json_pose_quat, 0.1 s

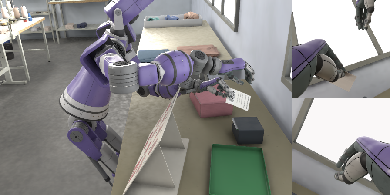R 592 -302 1129, 56 15 -81, 82 0 57, 11, tips 15 34 124, 21 59 125, 4 60 125, -13 60 121. L 572 -161 998, 66 -58 -47, -50 13 -86, 0, tips 11 -46 123, 17 -52 125, 7 -45 62, -11 -43 56. Base. Camera 246 -1370 1579, -3 90 -43, 100 1 -5
{"right": {"position": [0.592, -0.302, 1.129], "rotation": [0.157, 0.658, 0.689, 0.262], "gripper": 0.011, "thumb": [0.015, 0.034, 0.124], "index": [0.021, 0.059, 0.125], "middle": [0.004, 0.060, 0.125], "ring": [-0.013, 0.060, 0.121]}, "left": {"position": [0.572, -0.161, 0.998], "rotation": [0.156, -0.441, 0.737, -0.488], "gripper": 0.000, "thumb": [0.011, -0.046, 0.123], "index": [0.017, -0.052, 0.125], "middle": [0.007, -0.045, 0.062], "ring": [-0.011, -0.043, 0.056]}, "base": [0.000, 0.000, 0.000]}

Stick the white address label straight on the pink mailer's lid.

{"right": {"position": [0.593, -0.280, 1.120], "rotation": [0.145, 0.629, 0.725, 0.242], "thumb": [0.015, 0.033, 0.124], "index": [0.021, 0.060, 0.125]}, "left": {"position": [0.567, -0.117, 0.998], "rotation": [0.137, -0.491, 0.694, -0.508], "thumb": [0.023, -0.073, 0.109], "index": [0.023, -0.023, 0.107]}}
